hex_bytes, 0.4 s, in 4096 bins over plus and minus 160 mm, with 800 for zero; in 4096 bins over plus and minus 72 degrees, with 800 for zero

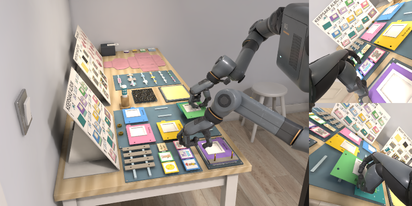R 177 596 1225, -3 100 0, -100 -3 0, 0, tips 17 36 108, 25 54 110, 6 44 68, -13 41 60. L 123 602 913, 1 100 0, 100 -1 -9, 35, tips 17 -11 112, 27 -81 113, 6 -44 75, -13 -41 66. Base. Camera 649, -1 42 91, 100 3 0

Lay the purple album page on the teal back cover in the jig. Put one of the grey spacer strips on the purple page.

800800800800800800FFF80181B7E78007E77E78008007EA80080080086C6DE8B480B8005D8A31800800800800800800800800800800800800800800800
